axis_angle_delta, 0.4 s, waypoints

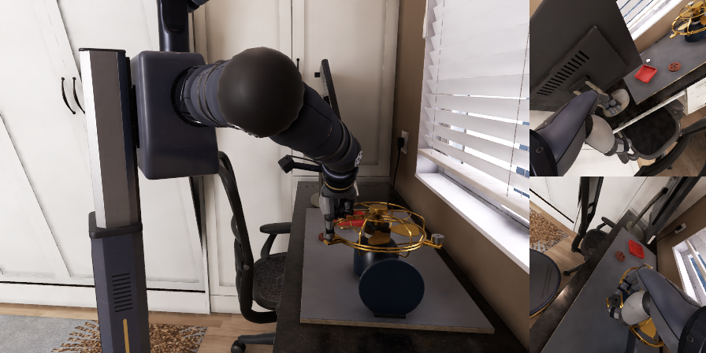R 332 -286 144, 0 0 -100, 55 84 0, 9, tips 15 30 124, 15 65 125, 6 43 64, -10 41 57, -21 41 52. L 409 321 325, 0 0 -100, -87 49 0, 56, tips 15 -11 125, 24 -82 125, 6 -82 125, -10 -40 66, -22 -39 59. Base. Camera -117 -932 454, 41 89 -23, 91 -42 -2

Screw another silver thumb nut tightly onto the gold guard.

right position: 0.1 0.1 0.1; rotation: -0.01 -0.04 -1.00 6.3; gripper: 0.0; thumb: 0.1 0.9 -0.2; index: 0.1 -0.7 -0.2; middle: 0.0 0.0 -0.1; ring: -0.1 0.1 -0.1; little: 0.0 0.0 0.0
left position: 0.1 0.0 0.0; rotation: -0.91 -0.40 0.12 0.1; gripper: 5.6; thumb: 0.0 0.0 0.0; index: 0.0 0.0 0.0; middle: 0.0 0.0 0.0; ring: 0.0 0.0 0.0; little: 0.0 0.0 0.0
base: 0.0 0.0 0.0
